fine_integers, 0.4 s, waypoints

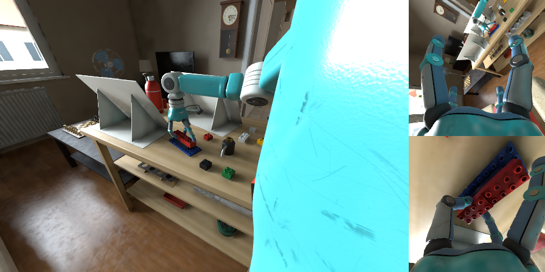R 472 -471 46, -2 0 -100, 28 96 0, 25, tips 0 -18 122, 95 0 108, 0 20 122, -98 0 106. L 421 310 407, 13 -96 -26, -96 -7 -26, 126, tips 0 73 123, 73 0 123, 0 -73 123, -73 0 123. Base. Head -60 30. Camera 122 -78 339, 44 -75 -50, -86 -51 0
47250,-47076,4609,-4459,-30923,15,2490,0,-1849,12189,9541,0,10838,0,1981,12208,-9817,0,10646,42081,31034,40663,13649,-15534,13280,12610,0,7272,12312,7280,0,12308,0,-7280,12308,-7280,0,12308,0,0,0,-10412,5280

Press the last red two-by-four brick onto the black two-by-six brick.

47241,-47212,4374,-4466,-30907,13,1000,0,524,10672,9711,0,10685,0,-1534,9802,-9810,0,10654,42093,31027,40666,13647,-15541,13286,12610,0,7274,12311,7282,0,12307,0,-7282,12307,-7281,0,12307,-1,-2,0,-10395,5276
